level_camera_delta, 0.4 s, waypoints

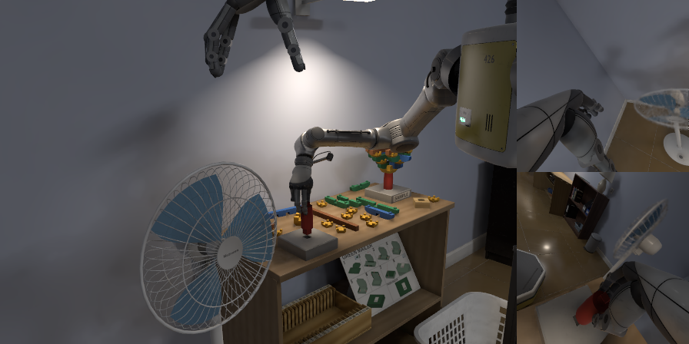R 137 483 1304, 3 100 -3, -40 -2 -92, 29, tips 15 28 134, 26 75 135, 7 70 135, -11 47 60. L 0 -2 625, 0 100 0, 100 0 -2, 104, tips 9 10 133, 25 -112 135, 6 -113 135, -11 -113 131. Base. Camera 629, -1 26 97, 100 5 0

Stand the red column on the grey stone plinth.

R500509500500500500485t502520495i498485496m500495498r500500500 L500500500500500500500 B500500500
